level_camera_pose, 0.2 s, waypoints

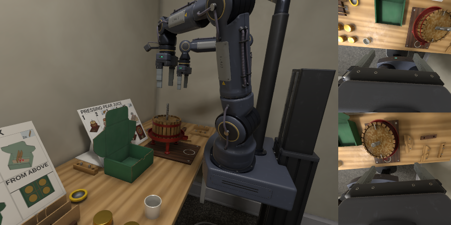R 85 100 1056, 0 100 0, 38 0 93, 110. L -12 64 757, 0 100 0, 38 0 93, 110. Base. Camera 482, 1 24 97, 100 -6 0
R521525514500600500538500593110 L497516439500600500538500593110 B500500500

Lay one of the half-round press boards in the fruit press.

R524528517
